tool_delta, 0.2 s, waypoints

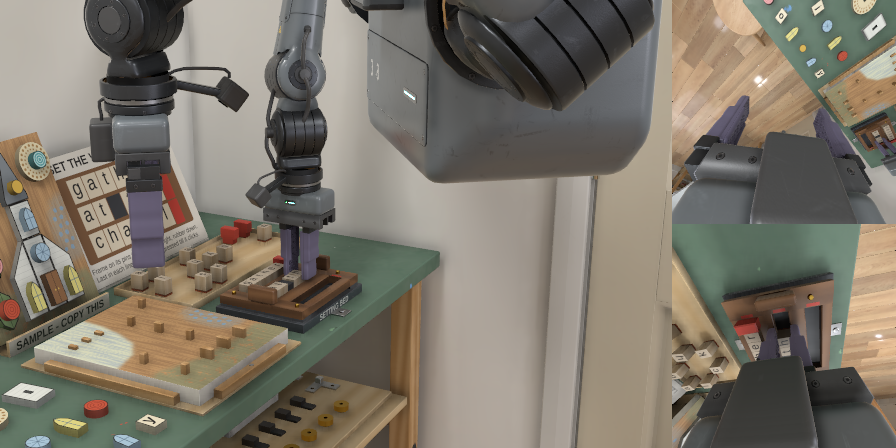R -54 540 1471, 0 100 0, 88 0 -47, 19. L -180 319 956, 0 100 0, -19 0 98, 94. Base. Camera 587, 0 31 95, 100 0 0

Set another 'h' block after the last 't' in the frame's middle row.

R500500501500500500511 B500500500
